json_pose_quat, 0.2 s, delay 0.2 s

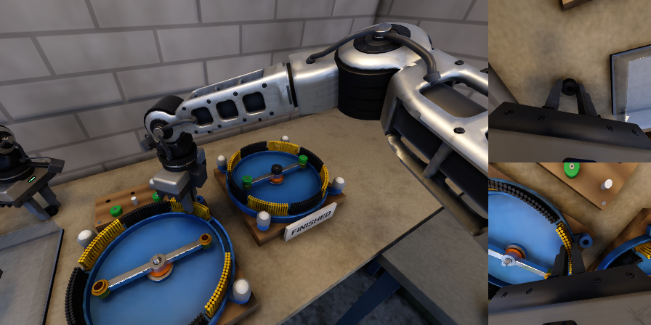R 448 39 82, 0 0 -100, 88 -48 0, 8. L 562 407 16, 0 1 -100, -97 23 0, 28. Base. Camera 124 -17 446, 76 -16 -63, -20 -98 0
{"right": {"position": [0.448, 0.039, 0.082], "rotation": [0.000, -0.860, -0.510, -0.002], "gripper": 0.008}, "left": {"position": [0.562, 0.407, 0.016], "rotation": [0.002, -0.622, 0.783, 0.003], "gripper": 0.028}, "base": [0.000, 0.000, 0.000]}

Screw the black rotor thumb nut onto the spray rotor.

{"right": {"position": [0.448, 0.039, 0.074], "rotation": [-0.001, -0.861, -0.509, -0.003], "gripper": 0.000}, "left": {"position": [0.562, 0.408, 0.016], "gripper": 0.023}}
